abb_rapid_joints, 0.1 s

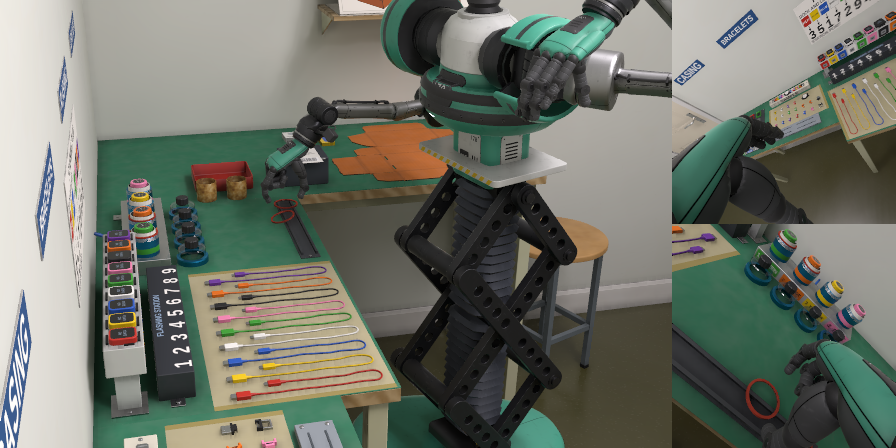R joints -38 24 20 135 24 -63 11, 307 -339 859, -1 0 -100, 99 -11 -1, 43, tips 15 7 121, 15 86 121, 6 43 75, -10 40 66, -21 39 59. L joints 97 123 -49 119 111 -92 3, 236 476 1279, 0 0 -100, -100 0 0, 96, tips 15 12 123, 21 -106 124, 4 -106 125, -13 -107 122, -28 -104 102. Torso joints 329. Base. Camera 1121 1455 1634, -43 -81 -39, -88 47 0
T_ROB_R: MoveAbsJ [-37.6,23.9,20.3,135.3,24.4,-62.6,11.2], vmax, fine, tool0;
T_ROB_R: g_MoveTo 43.2;
T_ROB_R: Set_thumb [15.1,6.7,121.0];
T_ROB_R: Set_index [15.4,86.5,121.5];
T_ROB_R: Set_middle [6.1,43.4,74.7];
T_ROB_R: Set_ring [-9.6,40.4,65.8];
T_ROB_R: Set_little [-21.1,39.5,59.0];
T_ROB_L: MoveAbsJ [96.6,123.4,-49.3,119.2,111.1,-91.6,2.6], vmax, fine, tool0;
T_ROB_L: g_MoveTo 96.0;
T_ROB_L: Set_thumb [15.1,12.0,123.1];
T_ROB_L: Set_index [21.1,-105.7,124.2];
T_ROB_L: Set_middle [4.0,-106.2,125.3];
T_ROB_L: Set_ring [-12.5,-106.9,121.6];
T_ROB_L: Set_little [-28.1,-104.4,102.2];
Set_torso [328.8];
Set_base [0.0,0.0,0.0];

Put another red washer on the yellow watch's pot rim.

T_ROB_R: MoveAbsJ [-42.2,28.1,22.2,132.7,33.8,-55.6,1.8], vmax, fine, tool0;
T_ROB_R: g_MoveTo 29.5;
T_ROB_R: Set_thumb [16.0,16.4,106.7];
T_ROB_R: Set_index [16.4,75.6,107.8];
T_ROB_R: Set_middle [6.0,43.4,74.8];
T_ROB_R: Set_ring [-9.8,39.8,65.1];
T_ROB_R: Set_little [-20.9,39.5,59.1];
Set_base [-0.2,0.1,0.0];
